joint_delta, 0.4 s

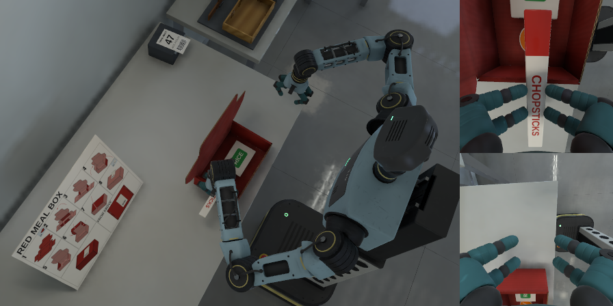R joints 46 77 -61 122 75 -82 -135, 381 -314 131, 0 0 -100, -100 3 0, 47, tips 19 -32 116, 19 32 116, -19 32 116, -19 -32 116. L joints 38 33 -51 105 51 -103 51, 438 145 100, 0 0 -100, -100 1 0, 21, tips 19 18 108, 19 -19 108, -19 -19 108, -19 18 109. Torso joints 740. Base. Camera 327 604 1594, 9 -38 -92, -87 -47 11

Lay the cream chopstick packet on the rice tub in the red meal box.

R500501500500500501500501t500500500i500501500m500500500r500500500 L554316421392443487574485t500496497i500506496m500506496r500494496 B500500500
